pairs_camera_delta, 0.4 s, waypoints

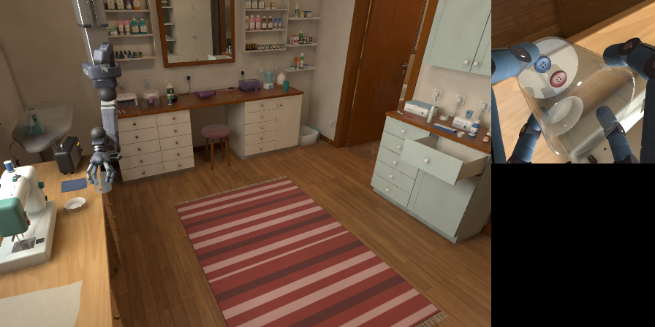R -737 91 1534, 12 98 -12, -57 -3 -82, 82, tips 0 -51 146, 47 0 146, 0 47 146, -50 -1 146. Base. Camera 1036, 0 -88 -47

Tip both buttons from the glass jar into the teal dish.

position x=+1 y=+0 z=+0 rotation rx=-0.1 ry=+0.0 rz=+0.1 grip=-15 thumb thumb_x=+0 thumb_y=+16 thumb_z=-3 index index_x=-25 index_y=+3 index_z=-6 middle middle_x=+2 middle_y=-23 middle_z=-5 ring ring_x=+26 ring_y=+1 ring_z=-6 | base forward=-56 left=-21 turn_left=-6.8
